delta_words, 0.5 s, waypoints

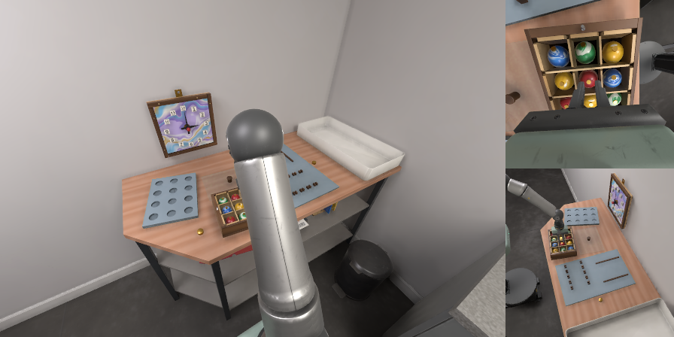R -8 618 585, 11 99 2, 37 -3 -93, 19. Camera 703, 0 62 78, 100 0 0

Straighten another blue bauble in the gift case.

R right 26 up 6 near 37 tipnear 8 tipleft 17
